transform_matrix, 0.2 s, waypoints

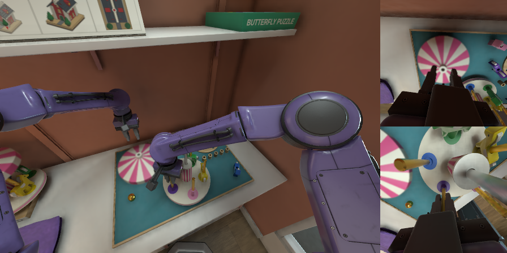R 372 84 919, 0 0 -100, -21 -98 0, 11. L 562 296 963, -1 1 -100, 26 -97 -1, 35. Base. Camera 134 2 1427, 74 2 -67, 2 -100 0
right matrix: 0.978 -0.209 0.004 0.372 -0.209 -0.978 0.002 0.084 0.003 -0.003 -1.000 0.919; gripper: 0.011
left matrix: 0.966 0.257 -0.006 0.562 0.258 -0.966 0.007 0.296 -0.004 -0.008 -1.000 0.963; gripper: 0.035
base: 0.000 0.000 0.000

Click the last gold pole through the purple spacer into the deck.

right matrix: 0.978 -0.210 0.005 0.372 -0.210 -0.978 0.003 0.084 0.004 -0.004 -1.000 0.908; gripper: 0.006
left matrix: 0.966 0.258 -0.006 0.562 0.258 -0.966 0.007 0.295 -0.004 -0.008 -1.000 0.963
